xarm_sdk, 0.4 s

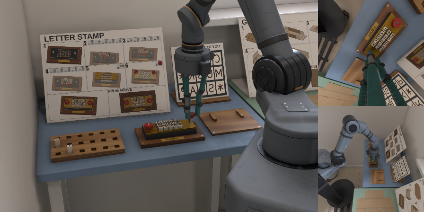R 420 -282 77, 2 0 -100, 87 49 1, 27. Base. Camera -56 813 658, 43 -80 -43, -89 -46 -2
arm.set_servo_cartesian([420.2, -282.1, 77.4, 179.3, 0.7, 119.2])
arm.set_gripper_position(176)
base.move(0.0, 0.0, 0.0)

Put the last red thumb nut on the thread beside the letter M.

arm.set_servo_cartesian([424.1, -280.5, 75.3, 179.4, 0.0, 119.3])
arm.set_gripper_position(136)
base.move(0.1, 0.1, 0.0)
